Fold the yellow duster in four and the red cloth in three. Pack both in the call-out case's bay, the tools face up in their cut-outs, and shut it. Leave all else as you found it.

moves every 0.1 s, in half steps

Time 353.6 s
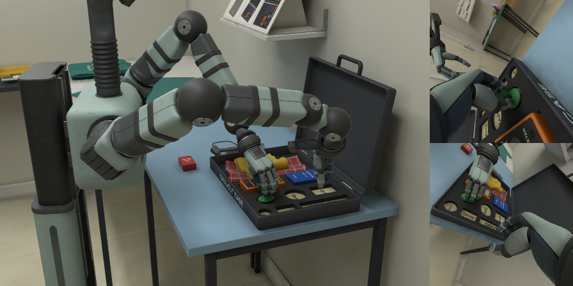C521 R560631528500600500512500599028t512519605i518560605m503560605r490560602e491568484 L530654558524597494461515591014t512476604i518450605m503448605r489455602e482553613

L496506502
L497508501
L499508502
L499508502
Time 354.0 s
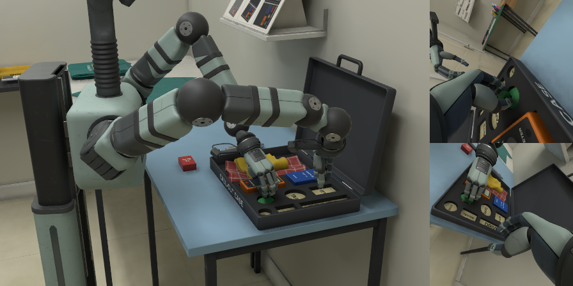C521 R560631528500600500512500599028t512519605i518560605m503560605r490560602e491568484 L530655558523597494461515591015t512476604i518450605m503448605r489455602e483555613

hold
L498502503
hold
hold
hold
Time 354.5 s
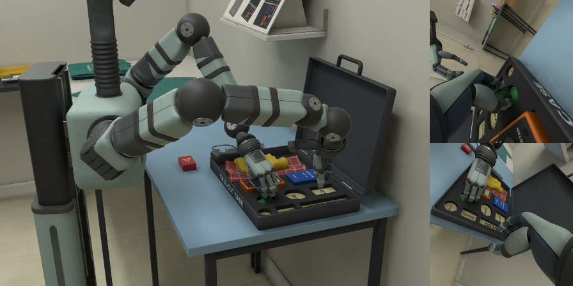C521 R560631528500600500512500599028t512519605i518560605m503560605r490560602e491568484 L530656558524597494461515591015t512476604i518450605m503448605r489455602e484555613

hold
L499500502t500497500i500501500m500501500
Lt500501500i500501500m500501500
Li500499500m500499500r500499500
Lt500501500
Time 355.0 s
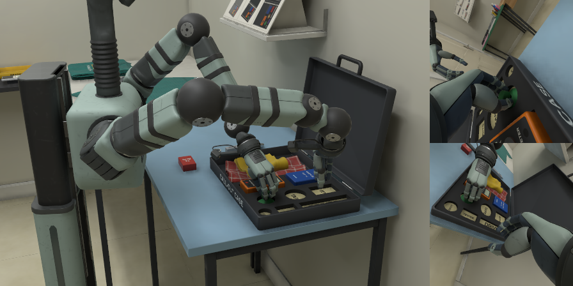C521 R560631528500600500512500599028t512519605i518560605m503560605r490560602e491568485 L530656558523597494461515591017t512477604i518449606m502447606r489455602e484555613

Lt500501500i500499500m500499500r500498500
Lt500501500i500499500m500499500r500498500
Lt500505500i500495500m500495500r500494500
Lt500507500i500489499m500492499r500491500
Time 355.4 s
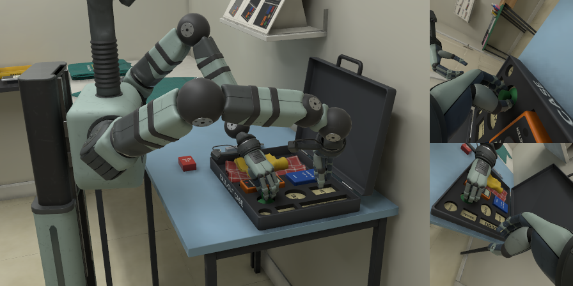C521 R560631528500600500512500599028t512519605i518560605m503560605r490560602e491568485 L530656558523597494461515591023t512480604i518445606m502443606r489450602e484555613

Lt500505500i500491499m501494499r500491500
Li500495500m501497500r500490500
Li500499500
Lt501503500i500501500
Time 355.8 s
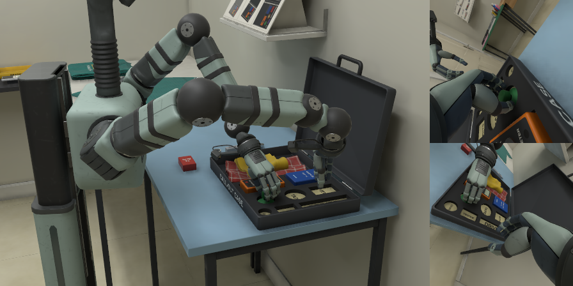C521 R560631528500600500512500599028t512519605i518560605m503560605r490560602e491568485 L530656558524597494461515591031t512482604i518438605m503438605r489439602e484555613

hold
hold
hold
L496492502t501503501
L496486502
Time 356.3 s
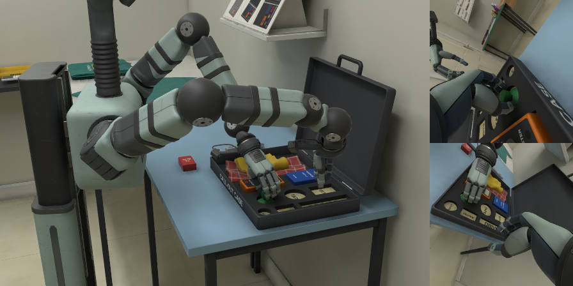C521 R560631528500600500512500599028t512519605i518560605m503560605r490560602e491568484 L530655558523597494461515591033t513485604i518439605m503438605r489438602e484555613

L497476501t500501501
L497470501t500498500
L497466501
L497468501
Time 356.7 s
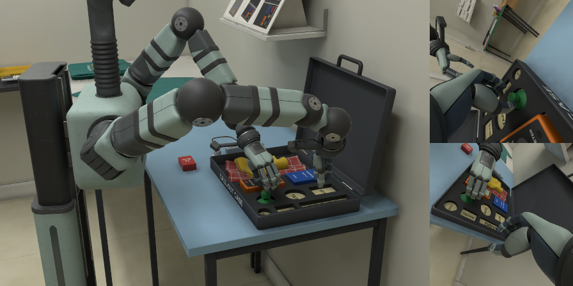C521 R560631528500600500512500599028t512519605i518560605m503560605r490560602e491568484 L530649558524597494461515591033t513484605i518439605m503438605r489438602e480551614

L499470502
L499474502t499499500
L499480502
L499486502
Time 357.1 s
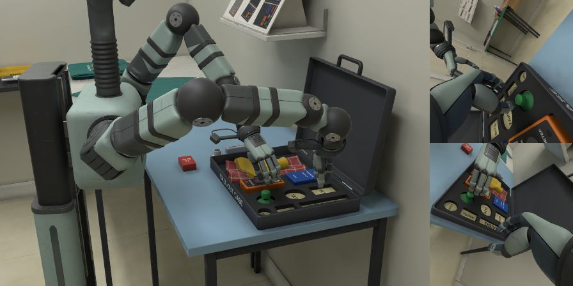C521 R560631528500600500512500599028t512519605i518560605m503560605r490560602e491568484 L530644558524597494461515591032t513483605i518439605m503438605r489438602e477548615

hold
L497498501
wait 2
R482500503500496500500t500498499i500502500m500502500r500502500 L496494519502498501500t500502500i500499500m500499500r500498500
R465502505500494500500t500495499i500505500m500505500r500505500 L494488541502496504500t500505500i500495500m500495500r500495500
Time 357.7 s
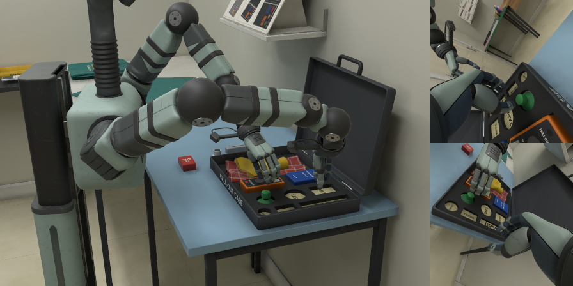C521 R559632528500600500510500599029t512518605i518560605m503560605r490560602e491568484 L530644559523597494460515591032t512483605i518439605m503438605r489438602e476548616

R449504507500490500500t500492500i500508500m500508500r500509500 L491482562500494507500t500508500i500492500m500492500r500492500
R437506511500488500500t500490500i500510500m500510500r500510500 L487480576501490510500t500510500i500490500m500490500r500490500
R433508514500488500500t500489500i500511500m500511500r500511500 L487480583503488511500t500511500i500489500m500489500r500489500
R435508515500488500500t500488500i500511500m501511500r500511500e475496476 L487482583503488511500t500512500i500489500m500489500r500489500
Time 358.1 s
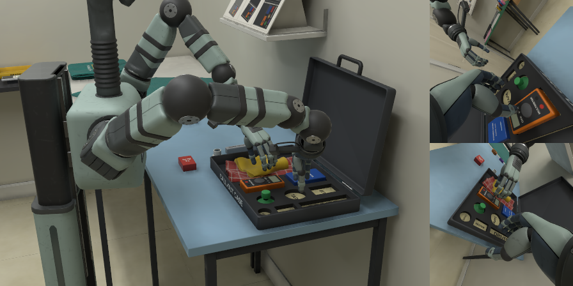C521 R547633530500600500503500600050t512508604i518571605m503571605r490572603e484565479 L527640575517599497453511588053t512493605i518427605m503427606r489427602e471543626

R439508517500488500500t501488500i500511500m501511500r500511500e480500479 L485484584502486508500t500512500i500489500m500489500r500489500
R444506523500488500500t501488500i500510500m500511500r500511499 L483486583502486508500i500492500m500492500r500492500
R449504528500490500500t500489499i500510500m500511500r500509499 L480488584502486508500
R453504532500492500500t500493499i500507499m500508500r500507500 L477492584501484505500
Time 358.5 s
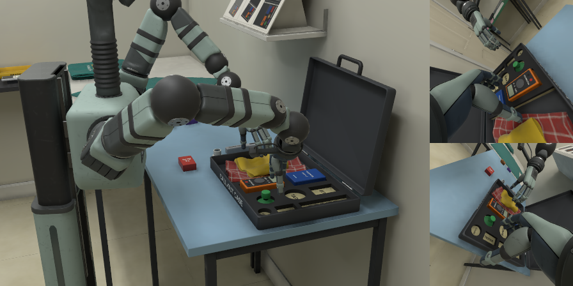C521 R534635534500600500494500600080t513493604i518585605m503585605r490585602e480564475 L524637593510599500444506582076t512505605i518416605m503416606r489416602e463540637

R455504536500492500500r500505500 L474496582502484504500
R455504541500492500500 L474498582502484504500
R457502544499492502500 L472498581501482503500
R458502547499494502500 L471502580500482504500e467488492
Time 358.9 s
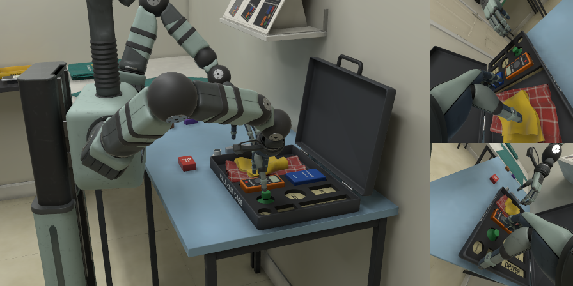C521 R525636543500600500488500599081t513490603i518589604m504589605r489590602e479563476 L518636611508600501433504574077t512505605i518416605m503416606r489416602e453539647

R459504550499494502500 L469502579500482504500e488480430
R459504550502494501500 L469498579502480504500e500482423
R461502549502494501500 L470498578502478504500e501492459
R463502555499494502500 L468502581501478503500e501498487
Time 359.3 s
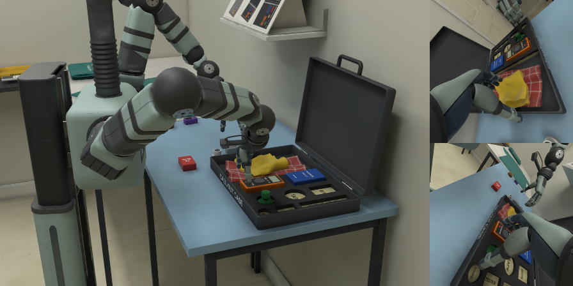C521 R516637554499600500484500599081t513490603i518589604m504590605r489590602e481561479 L512636629505600503422502563077t512505605i518416605m503416606r489416602e451536635

R462502559499494502500 L467502583499478502500e502500501
R462502559501494503500 L465504582498478503500e511502497
R462504556 L463502581500478504500e523506493
R464504556500496500500 L464502579501476503500e532510493
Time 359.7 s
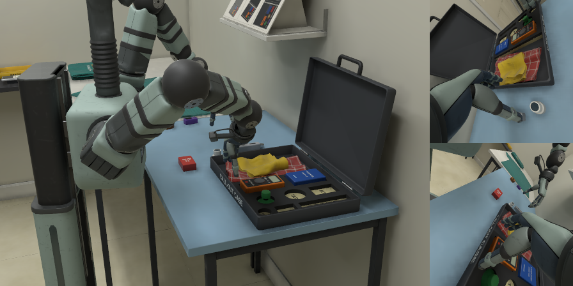C521 R508638567497600499480500598081t513490603i518589604m504590605r489590602e485560487 L504637647502600502413501549077t512505605i518416605m503416606r489416602e453536634

R465504554500494500500 L463502578499476502500e538512502
R466504552 L463502578499476502500e542516511
R465504554502496501500 L462502580499474502500e546520521
R465504554502496501500 L463502578499474502500e541522529
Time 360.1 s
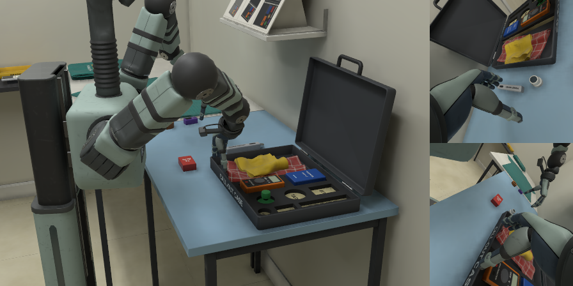C521 R500639579497600499476500597081t513490603i518589604m504590605r489590602e489558496 L496637664501600501405501532077t512505605i518416605m503416606r489416602e461540637

R468504553500496500500 L461502577499474502500e518518541
R468506553500496500500 L459502576497474501500e497512547
R467506555500496500500 L456502574497472501500e505516547
R468504553500496500500 L454504573499470502500e502516543
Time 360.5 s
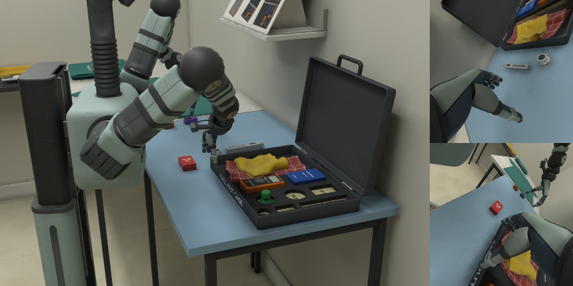C521 R493641592496600499473500596081t513490603i518589604m504590605r489590602e492558507 L488637681500600499401501512077t512505605i518416605m503416606r489416602e463543647

R471506553499496502500 L454504568499470502500e488510544
R472506551502496501500 L452504565500470500500e480508542
R473506549502496501500 L450506564500470500500
R474508547 L450506561498470499500
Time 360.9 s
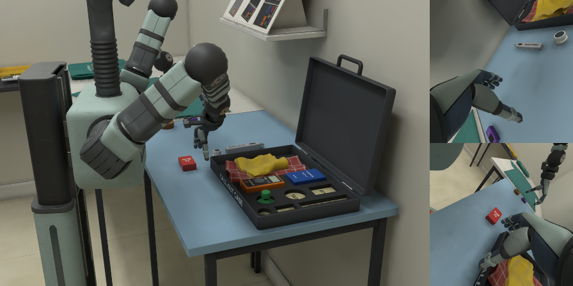C521 R487642604495600498470500595081t513490603i518589604m504590605r489590602e494559519 L477639697500600498401500488077t512505605i518416605m503416606r489416602e459545656

R473510549500498500500 L450508561498470499500e491520542
R472510551 L447510561500470500500e498526543
R473512554 L446512563500472500500e485522545
R471514553 L444512562500474500500
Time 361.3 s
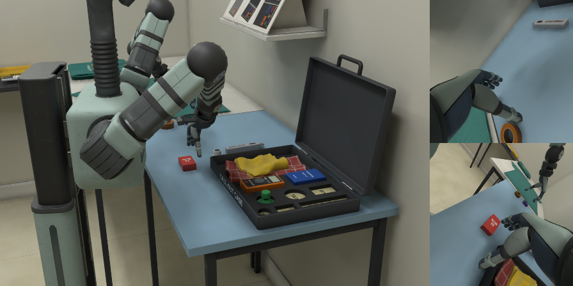C521 R481645615495600498469500595081t513490603i518589604m504590605r489590602e494560532 L466641711501600497406500466077t512505605i518416605m503416606r489416602e456550666

R472518551 L443520559500476500500
R473522549 L446528556498476499500e477536549
R478524545 L452532548498480499500e489542549
R481522535 L460530539500486500500e487536541
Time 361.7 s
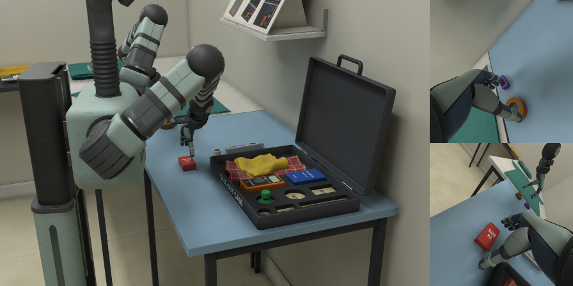C521 R475650627495600498469500595081t513490603i518589604m504590605r489590602e493564544 L455647724503600496413500451077t512505605i518416605m503416606r489416602e450557676

R487516525 L470524526500490500500
R490510517 L476516516500492500500
L487506506
R497500501 L497500501
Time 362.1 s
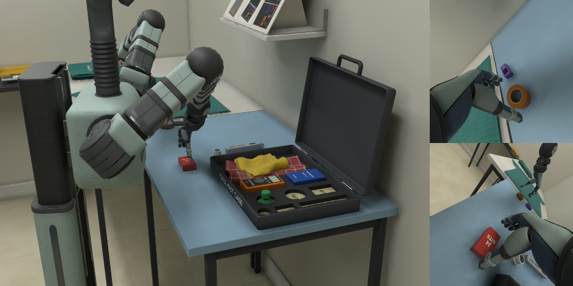C521 R473653631495600498469500595081t513490603i518589604m504590605r489590602e493567548 L450651728503600496416500446077t512505605i518416605m503416606r489416602e447560681

R499500497
hold
hold
hold
L496498495
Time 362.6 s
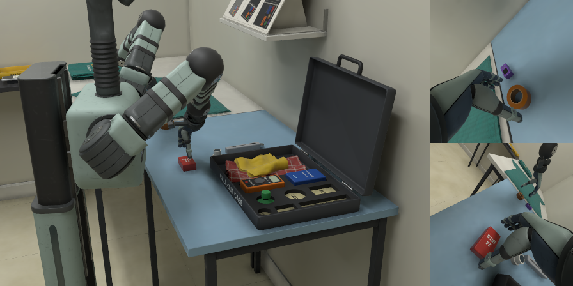C521 R473653631495600498469500595081t513490603i518589604m504590605r489590602e493567549 L450651728503600496416500446077t512505605i518416605m503416606r489416602e447560681

L497498493
hold
hold
hold
R496502500 L500500496
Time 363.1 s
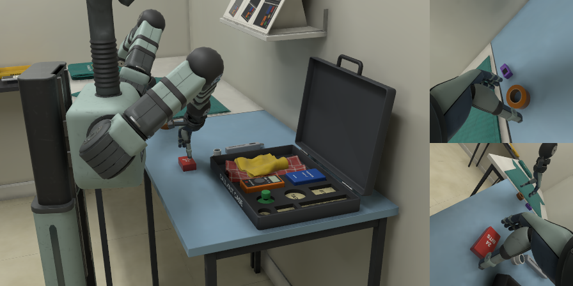C521 R473653631495600498469500595081t513490603i518589604m504590605r489590602e493567548 L450651728503600496416500446077t512505605i518416605m503416606r489416602e447560681

R496506500 L503504495
R496510500 L508510495
R493512500500498500500 L509514493
R495516501 L506518494
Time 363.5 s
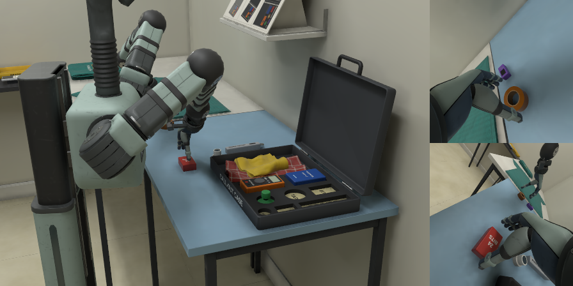C521 R472655632495600498469500595081t513490603i518589604m504590605r489590602e493568550 L452654727503600496416500446077t512505605i518416605m503416606r489416602e448561681

R497516498 L503518495
R497516498 L499518497
R498518496 L499518497
R499516497 L498518499
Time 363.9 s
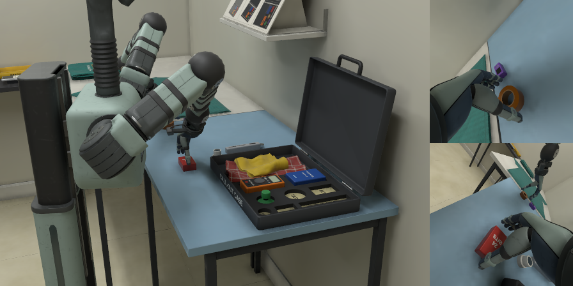C521 R472659632495600498468500595081t513490603i518589604m504590605r489590602e493570551 L452658727503600496416500446077t512505605i518416605m503416606r489416602e448563683

R498512499 L498514499
R498508499 L498510499
R499504497 L498506496e508514507
R499502497 L498502496e509512505
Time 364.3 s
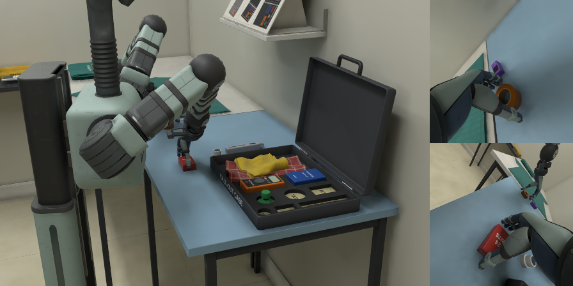C521 R472661632495600498468500595081t513490603i518589604m504590605r489590602e494571552 L452661727503600496416500446077t512505605i518416605m503416606r489416602e449565684

hold
hold
hold
Rt500503501i500493501m500497500r500496500 Lt500498500i500504500m500503500r500503500
Rt500504501i500491501m500495500r500495500 Lt500496500i500505500m500504500r500505500
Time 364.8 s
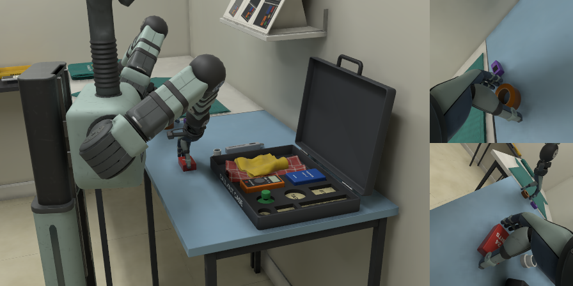C521 R472661632495600498468500595081t513491604i518585605m504588605r490588602e494572552 L452661727503600496416500446073t512504605i518418605m503417606r489417602e449566684

Rt500504501r500495500 Li500505500m500504500
Rt500505501i500494500m500495500r500495500 Lt500497500i500505500m500504500r500505500
Rt500506500i500494500m500495500r500495500 Lt500497500i500505500m500504500r500505500
Ri500494500m500495500r500495500 Li500505500m500504500r500505500
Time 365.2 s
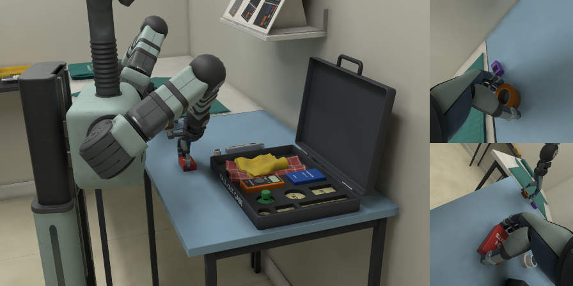C521 R472661632495600498468500595070t513497605i518577605m504582605r490581602e494572552 L452661727503600496416500446063t512500605i518425605m503423606r489424602e449566684

Rt500499500i500499500m500495500r500495500 Lt500497500i500505500m500505500r500505500
Rm500495500r500495500 Li500505500m500505500r500505500
Rm500495500r500495500 Lt500497500i500505500m500505500r500505500
Rm500495500r500495500 Li500505500m500505500r500505500
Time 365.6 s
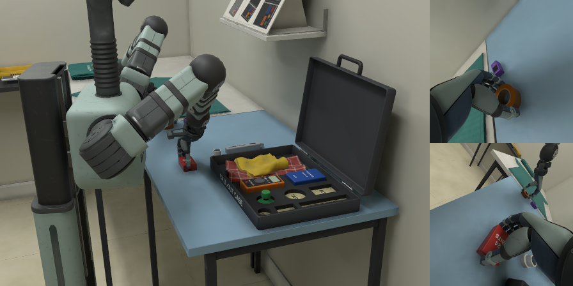C521 R472661632495600498468500595069t513494605i518577605m504576605r490576602e494572552 L452661727503600496416500446054t512496605i518431605m503428606r489430602e449566684

Rm500495500r500495500 Lt500498500i500505500m500505500r500505500
Rt500505501i500497500m499500500 Lt500497500i500505500m500505500r500505500
Rt500513502i500493501m500499500r500499500 Lt500502500i499500500m500501500r500505500
Rt500520502i500490500m500497499r500499500 Lt500494500i499502499m500501499
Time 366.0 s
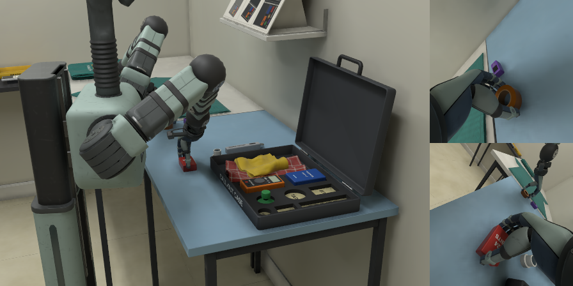C521 R472661632495600498468500595067t513496605i518575605m503575605r489574602e494572552 L452661727503600496416500446053t512497605i518433605m503432606r489436602e449566684

Rt499520502i500490500r500498500 Lt501486500i500506499m500503499
Rm500495499 Lt501481499i500509499m500504499
Lt501483499m500505499r501503499
Lt500483499i499510499m500506499
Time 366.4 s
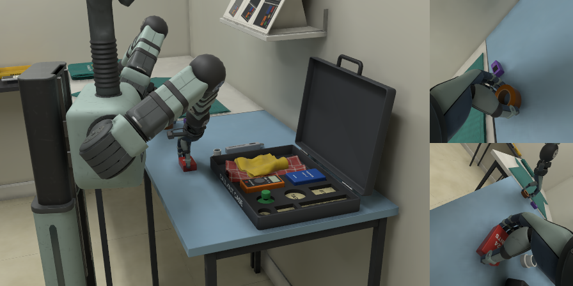C521 R472661632495600498468500595066t513497605i518575605m503575605r489574602e494572552 L452661727503600496416500446049t513494605i518434605m503431605r489437602e449566684

Lm500507499
hold
Lr500502500
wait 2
R497482498 L498484499
R499464497 L501470498
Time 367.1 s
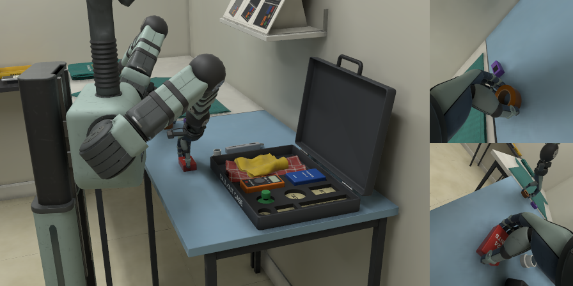C521 R472660632495600498468500595066t513497605i518575605m503575605r489574602e493571552 L452660727503600496416500446049t513495605i517435605m503432605r489437602e449565684

R502444492e496474476 L504454498500502500500
R508432486500502500500 L509442496500504500500t499483498i500509499m501506499
R523434477500508500500 L517440487503510499500
R538446467500512500500 L522448478502514501500
